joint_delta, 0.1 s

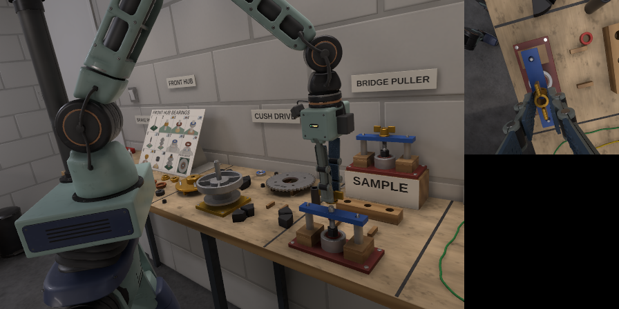R joints 2 30 -9 106 7 44 35, 500 -75 148, 0 1 -100, 77 64 1, 21. Torso joints 435. Base. Camera 255 -687 436, 8 96 -27, 98 -12 -14

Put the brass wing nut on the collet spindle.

R502506501504502490498479
